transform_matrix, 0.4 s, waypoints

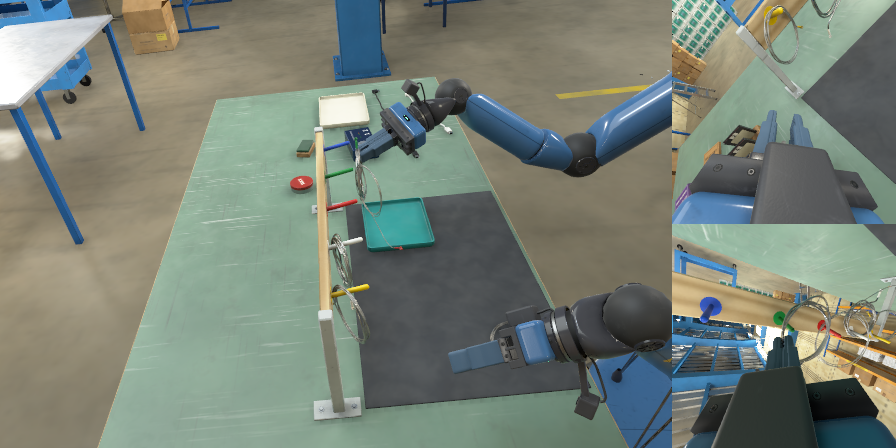R 828 -90 1084, 83 47 -29, -55 75 -36, 3. L 675 377 1015, 86 -11 -50, -45 -61 -65, 22. Camera 755 860 1614, 12 -80 -59, -99 -8 -9
right matrix: -0.046 -0.550 0.834 0.828 -0.463 0.751 0.470 -0.090 -0.885 -0.365 -0.289 1.084; gripper: 0.003
left matrix: 0.235 -0.453 0.860 0.675 -0.783 -0.613 -0.109 0.377 0.576 -0.647 -0.499 1.015; gripper: 0.022

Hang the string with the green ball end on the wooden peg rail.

right matrix: -0.058 -0.531 0.846 0.873 -0.462 0.765 0.448 -0.084 -0.885 -0.365 -0.290 1.072; gripper: 0.000
left matrix: 0.247 -0.454 0.856 0.674 -0.781 -0.616 -0.101 0.379 0.573 -0.644 -0.507 1.015
